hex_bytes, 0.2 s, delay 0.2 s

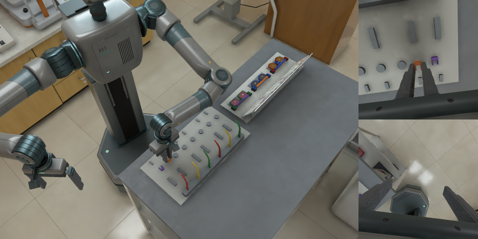R -491 1051 479, 0 100 0, -100 0 6, 128. L -138 1274 699, -1 100 -1, -70 -1 -72, 16. Base. Camera 1316, -5 81 58, 100 7 0

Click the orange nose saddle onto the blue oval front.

7FC7FC7FD8008008000008195907E5800800800FF8800800800
